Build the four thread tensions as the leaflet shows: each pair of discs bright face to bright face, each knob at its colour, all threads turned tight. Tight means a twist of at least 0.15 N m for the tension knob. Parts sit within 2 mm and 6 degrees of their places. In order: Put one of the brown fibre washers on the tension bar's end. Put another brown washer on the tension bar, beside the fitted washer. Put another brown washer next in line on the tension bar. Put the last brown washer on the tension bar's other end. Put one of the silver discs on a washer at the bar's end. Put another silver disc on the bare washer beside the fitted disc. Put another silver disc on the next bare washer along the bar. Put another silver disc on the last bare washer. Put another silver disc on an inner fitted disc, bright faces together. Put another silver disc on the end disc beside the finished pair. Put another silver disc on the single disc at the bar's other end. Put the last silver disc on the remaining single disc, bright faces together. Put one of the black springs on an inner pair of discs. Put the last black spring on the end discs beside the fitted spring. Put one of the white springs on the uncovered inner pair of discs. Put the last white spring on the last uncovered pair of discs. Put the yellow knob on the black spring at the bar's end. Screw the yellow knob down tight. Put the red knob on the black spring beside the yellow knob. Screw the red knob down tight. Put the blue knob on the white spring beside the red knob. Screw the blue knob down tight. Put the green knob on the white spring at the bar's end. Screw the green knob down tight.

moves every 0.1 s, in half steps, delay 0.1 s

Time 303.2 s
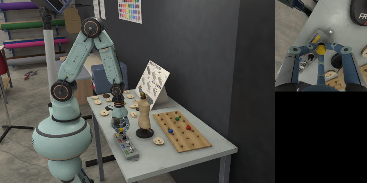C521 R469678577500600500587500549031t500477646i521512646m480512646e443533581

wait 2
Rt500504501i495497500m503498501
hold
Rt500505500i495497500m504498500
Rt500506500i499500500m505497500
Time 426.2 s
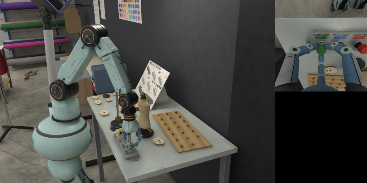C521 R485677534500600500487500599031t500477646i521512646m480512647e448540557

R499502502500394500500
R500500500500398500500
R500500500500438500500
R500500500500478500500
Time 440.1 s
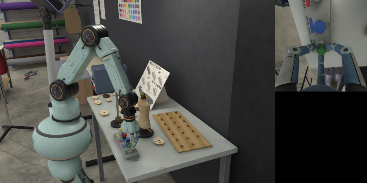C521 R485678534500600500600500507031t500477646i520512646m480512647e448540557

R500500500502390501500
R500500500500392500500
R500500500500392500500
R502500501500394500500
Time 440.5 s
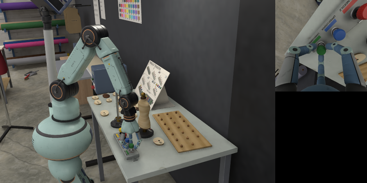C521 R485678534500600500570500571031t500477646i520512646m480512647e449541557

R500500500500392500500
R500500500500392500500
R500500500500394500500
R500500500500394500500
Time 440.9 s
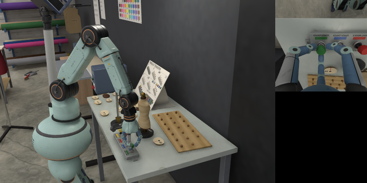C521 R485678534500600500487500599031t500477646i520512646m480512647e449541557

R500500500500392500500
R500500500500398500500
R500500500500436500500
R500500500500478500500
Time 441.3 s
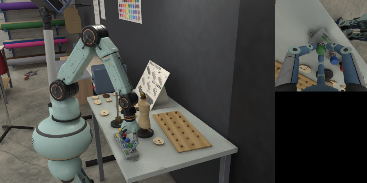C521 R485678534500600500435500576031t500477646i520512646m480512647e449541557

hold
hold
R500500500500502500500t500504500i496498500m504498500
R500500500500504500500
R500500500500510500500t500504501i496498500m504498500
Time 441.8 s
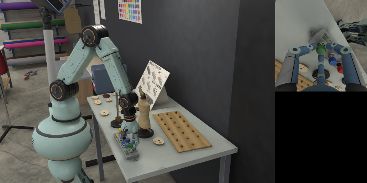C521 R485678534500600500435500576025t500480646i518510647m482510647e449541557

R500500500500520500500t500499500i496497500m504497500
R500500500500554500500t500502499i497498498m503498498
R500500500500588500500t500508496i489494494m511493494
R500500500500604500500t500515494i482491490m517490490
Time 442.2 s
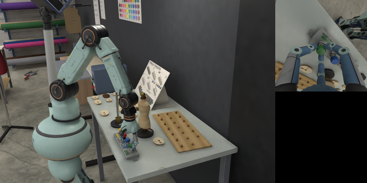C521 R485678534500600500468500595022t500480646i517509646m484510646e449541557

R500500500500608500500t500516492i480490488m519488488
R500500500500608500500t500515493i481490489
R500498500500610500500
R500498500500608500500
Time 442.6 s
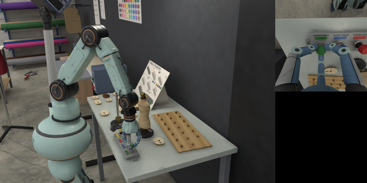C521 R485678534500600500538500593020t500482646i516509646m484509646e449541557

R500500500500608500500
R500498500500608500500
R500498500500608500500
R500500500500610500500
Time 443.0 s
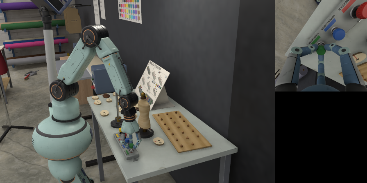C521 R485678534500600500593500537020t500482646i516509646m484509646e449541557

R500498500500608500500
R500498500500608500500
R500500500500608500500
R500498500500608500500
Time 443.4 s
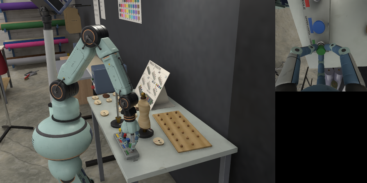C521 R485678534500600500590500457020t500482646i516509646m484509646e449541557

R500498500500608500500
R500500500500608500500
R500498500500608500500
R500498500499606502500
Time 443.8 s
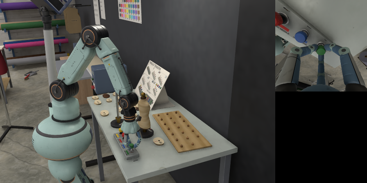C521 R485678534500600501521501402020t500482646i516509646m484509646e449541557

R500500500499608502500
R500498500498608499500
R500498500498608499500
R500500500500608500500
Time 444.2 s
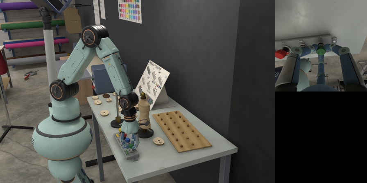C521 R485678534500600500453500412020t500482646i516509646m484509646e449541557

R500498500500608500500
R500498500500610500500
R500500500500608500500
R500498500500608500500
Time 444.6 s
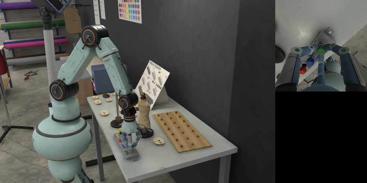C521 R485678534500600500404500474020t500482646i516509646m484509646e449541556

R500498500499602502500
R500500500499562502500
hold
R500498500500504500500t500512494i484492492m515489491
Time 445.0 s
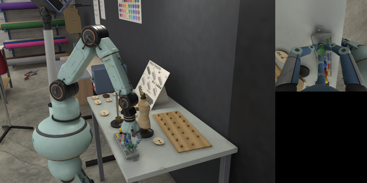C521 R485678534500600500405500531020t500482646i516509646m484509646e449541557

Rt500510496i487493494m512491494
hold
Rt500508496i490495495m510493495
R500500500500498500500t500503498i497498498m504498498
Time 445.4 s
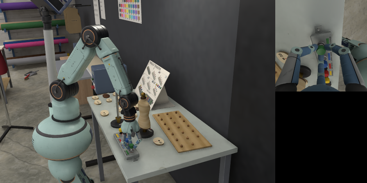C521 R485678534500600500405500532021t500481646i516509646m483509646e449541557

R500500500500494500500t500499500i501500500m499500500
R500500500500490500500t500497500i503501500m498501500
R500500500500482500500i502501500
R500500500500448500500
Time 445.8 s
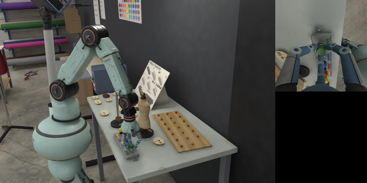C521 R485678534500600500402500519027t500478646i518511646m481510647e449541557

R500500500500412500500
R500500500500396500500i501501500m499501500
R500500500500392500500
R500500500500392500500t500499500i501501500m499501500
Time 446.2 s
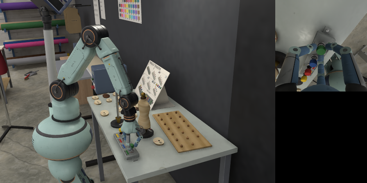C521 R485678534500600500417500445028t500478646i519511646m481511647e449541557

R500500500501390498500i501500500m499501500
R500500500502392501500t500499501i501500500
R500500500502394501500
R500500500500394500500
